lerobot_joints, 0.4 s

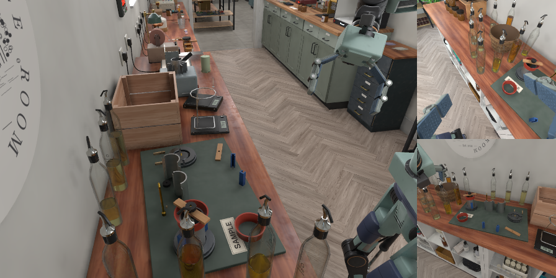R joints -7 -16 -17 115 44 73 74, 393 117 373, 30 68 -67, 95 -18 24, 138. Torso joints 444. Base. Camera 630 755 691, 10 -82 -56, -99 -10 -3
{"j1.pos": -6.7, "j2.pos": -15.8, "j3.pos": -16.8, "j4.pos": 114.5, "j5.pos": 43.9, "j6.pos": 72.7, "j7.pos": 74.2, "grip.pos": 100, "t1.pos": 444.0, "forward.pos": 0.0, "left.pos": 0.0, "turn_left.pos": 0.0}

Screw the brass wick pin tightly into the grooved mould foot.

{"j1.pos": -6.7, "j2.pos": -15.5, "j3.pos": -16.9, "j4.pos": 114.3, "j5.pos": 44.0, "j6.pos": 72.8, "j7.pos": 74.1, "grip.pos": 100, "t1.pos": 444.0, "forward.pos": 84.7, "left.pos": -41.3, "turn_left.pos": 6.4}
